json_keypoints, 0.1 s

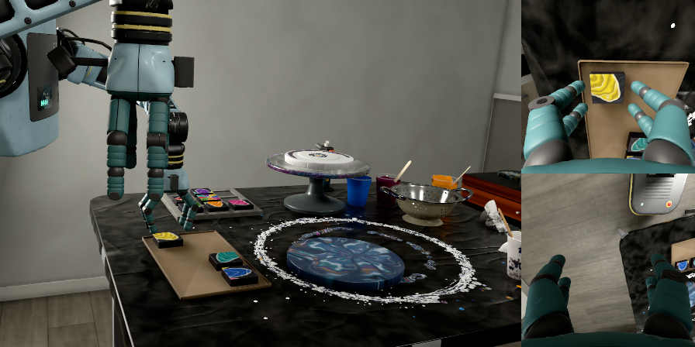R 319 -429 308, 0 0 -100, 0 100 0, 112, tips 19 -66 131, 19 66 131, -19 66 131, -19 -66 131. L 333 148 50, 0 0 -100, 95 30 0, 61, tips 19 38 131, 19 -39 131, -19 -38 131, -19 38 131. Base. Camera 365 -987 440, 15 96 -23, 99 -14 6
{"right": {"points": [319.6, -429.4, 428.1, 319.4, -495.0, 308.0, 319.4, -363.3, 308.3], "thumb": [18.6, -65.9, 131.2], "index": [18.6, 65.7, 131.2], "middle": [-18.6, 65.7, 131.2], "ring": [-18.6, -65.7, 131.2]}, "left": {"points": [333.5, 148.0, 169.8, 371.7, 160.3, 49.7, 294.5, 136.2, 49.9], "thumb": [18.6, 38.4, 130.8], "index": [18.6, -38.7, 130.9], "middle": [-18.6, -38.2, 130.7], "ring": [-18.6, 38.4, 130.9]}, "base": [0.0, 0.0, 0.000]}

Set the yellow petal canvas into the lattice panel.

{"right": {"points": [319.6, -429.5, 428.0, 319.5, -495.2, 307.9, 319.5, -363.5, 308.1]}, "left": {"points": [332.8, 147.9, 167.4, 371.4, 160.0, 47.4, 293.7, 135.9, 47.5], "index": [18.6, -38.3, 130.9], "middle": [-18.6, -38.3, 130.7], "ring": [-18.6, 38.5, 130.9]}, "base": [-0.2, 0.1, 0.000]}
